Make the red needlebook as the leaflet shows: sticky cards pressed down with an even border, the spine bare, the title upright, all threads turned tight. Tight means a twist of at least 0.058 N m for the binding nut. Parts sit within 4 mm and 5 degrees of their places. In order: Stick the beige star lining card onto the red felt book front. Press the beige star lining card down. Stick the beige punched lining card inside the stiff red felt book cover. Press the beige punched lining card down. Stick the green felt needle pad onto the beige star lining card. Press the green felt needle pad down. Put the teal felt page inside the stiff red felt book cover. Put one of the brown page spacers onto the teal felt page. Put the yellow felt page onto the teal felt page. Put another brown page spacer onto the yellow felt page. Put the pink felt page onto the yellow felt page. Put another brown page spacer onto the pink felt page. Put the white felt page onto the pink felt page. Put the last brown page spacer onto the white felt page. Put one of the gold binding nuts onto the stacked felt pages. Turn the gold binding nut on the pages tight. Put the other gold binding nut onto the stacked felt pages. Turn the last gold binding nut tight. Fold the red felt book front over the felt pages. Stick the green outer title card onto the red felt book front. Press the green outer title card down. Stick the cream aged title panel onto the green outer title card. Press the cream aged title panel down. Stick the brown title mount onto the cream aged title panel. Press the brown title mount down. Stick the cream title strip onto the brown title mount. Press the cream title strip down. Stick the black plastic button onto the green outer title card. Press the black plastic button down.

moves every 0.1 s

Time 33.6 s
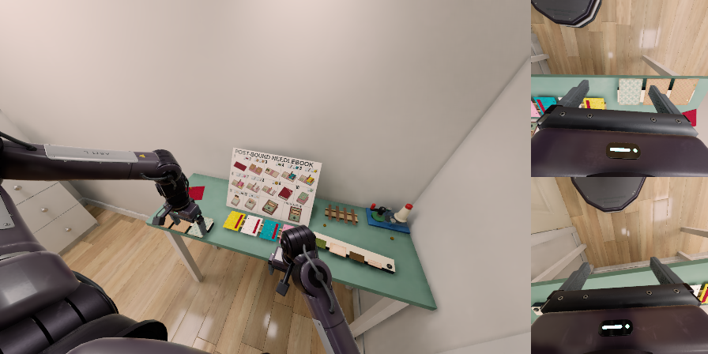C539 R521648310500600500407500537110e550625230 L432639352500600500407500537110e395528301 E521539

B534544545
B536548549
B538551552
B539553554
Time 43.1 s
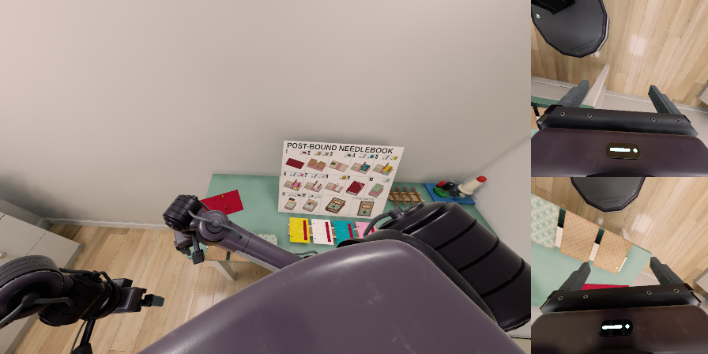C551 R455645301500600500411500454110e535621272 L414651262501600500400501494110e376556204 E471552

R515500530500521500500
R517500536500526500500
R517500537500527501500
R515499533500524501500
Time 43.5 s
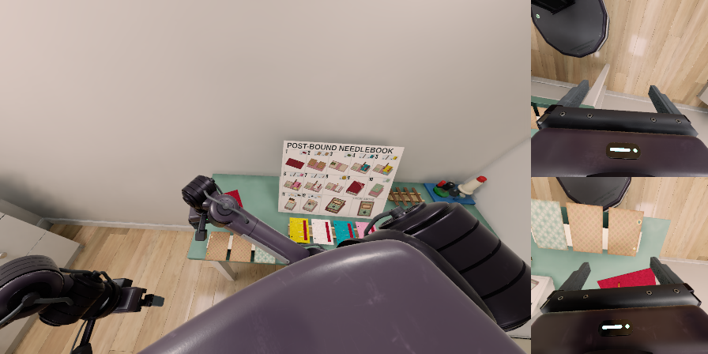C551 R462645317500600500400500492110e537621276 L414651262501600500400501494110e376556204 E471552

R512499523500517500500
R507499514501510500500
R504499507501505500500
hold
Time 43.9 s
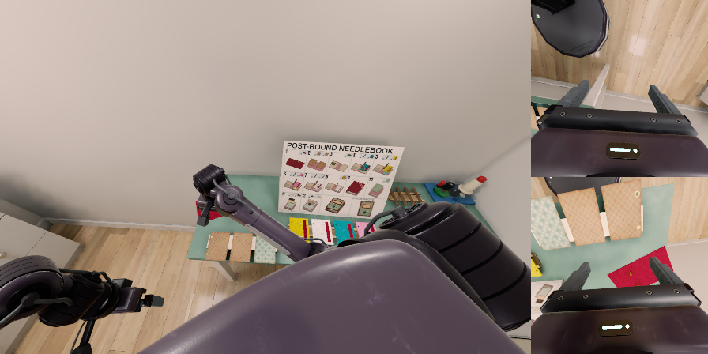C551 R465644325499600500401499511110e538621279 L414651262501600500400501494110e376556204 E471552

hold
R501500499
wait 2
R502500499
hold
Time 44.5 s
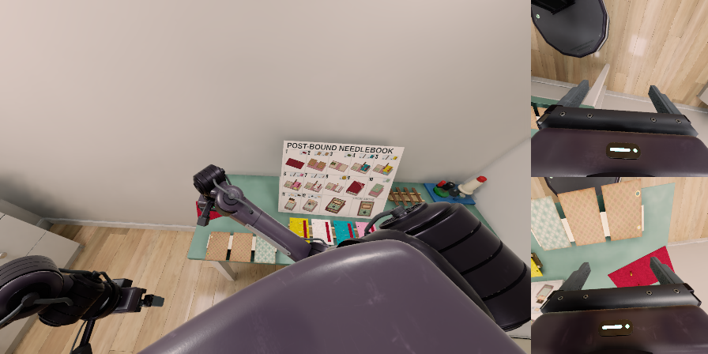C551 R466645325500600500401500511110e538621279 L414651262501600500400501494110e376556204 E471552

R502499499
hold
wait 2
R500498502501499500500
R498495507505498501500
